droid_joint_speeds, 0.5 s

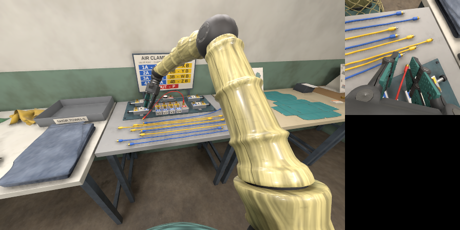R joints 131 8 16 72 12 -80 47, 835 -84 118, -35 44 -83, 70 71 8, 27. Torso joints 443. Base. Head -18 34. Camera 134 -28 509, 78 -26 -57, -32 -95 0

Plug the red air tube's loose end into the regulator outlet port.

[-0.21, -0.06, 0.00, -0.14, 0.16, -0.01, 0.25, 0.76, 0.000, 0.000, 0.000, 0.000, 0.00, 0.00]
